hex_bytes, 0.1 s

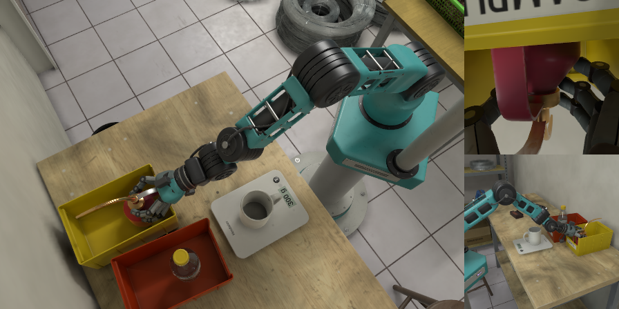R -199 884 252, -85 41 -33, 37 0 -93, 36, tips 0 -29 121, 19 36 123, 0 22 122, -19 20 122. Camera 984, 3 92 40, 100 -3 0

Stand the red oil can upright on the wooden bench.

7748007C0800800800D0F8008107FD8007E87F98007E47FC8007E97FC
